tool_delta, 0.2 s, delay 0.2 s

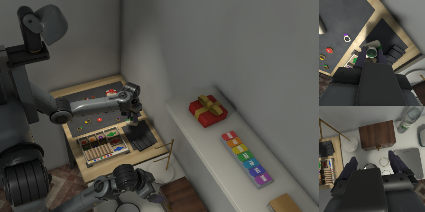R 88 1099 600, 52 81 27, 46 0 -89, 94. L -16 1296 1113, 5 100 3, 84 -2 -54, 33. Base. Camera 1382, 7 73 68, 100 -10 0

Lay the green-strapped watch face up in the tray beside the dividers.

R500500500 L476485490498506572490 B500500500
